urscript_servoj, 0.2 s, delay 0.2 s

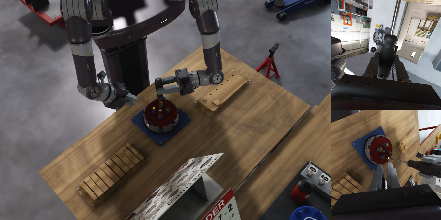R joints 33 15 64 83 -133 -52 112, 345 -221 1089, 5 65 -76, 7 76 65, 12. L joints -13 53 51 51 -98 -92 25, 387 -116 1137, -37 -93 -4, 93 -37 -1, 33. Torso joints 930. Base. Camera 1092 -546 2173, -48 31 -82, 57 82 -2
servoj([0.5723, 0.2576, 1.1115, 1.4430, -2.3246, -0.8998, 1.9544]) # right
rq_move(222) # right
servoj([-0.2328, 0.9250, 0.8893, 0.8923, -1.7150, -1.5986, 0.4434]) # left
rq_move(166) # left
set_torso([0.930])
set_base([0.000, 0.000, 0.0000])

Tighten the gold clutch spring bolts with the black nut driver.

servoj([0.5722, 0.2583, 1.1110, 1.4428, -2.3253, -0.9002, 1.9556]) # right
servoj([-0.2352, 0.9438, 0.8868, 0.8804, -1.7096, -1.6033, 0.4311]) # left
rq_move(193) # left
set_base([0.000, 0.000, 0.0002])
